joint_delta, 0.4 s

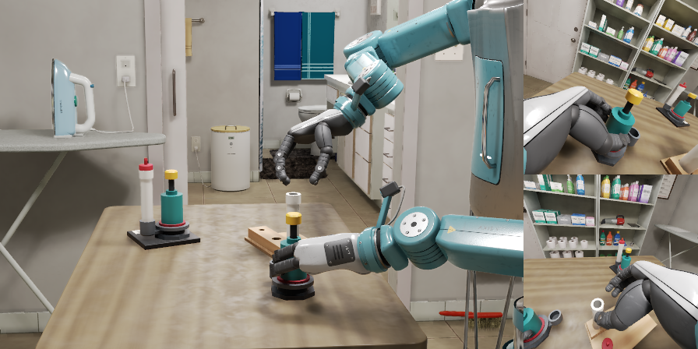R joints 76 41 -98 133 14 -80 136, 442 -66 868, 19 52 -83, 92 -39 -3, 42, tips 15 19 124, 22 75 125, 4 75 125. L joints -4 30 -31 112 -28 -23 122, 446 116 769, 45 -77 -45, -87 -50 -1, 33, tips 22 -21 124, 22 -69 125, 5 -69 125. Torso joints 265. Base. Camera 417 1245 1136, 7 -98 -20, -100 -7 0

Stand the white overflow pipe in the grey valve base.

R433540481465362615533501t500500501i500500500m500500500 L501497497490499498498485t495476494i499515496m500507499 B500500500
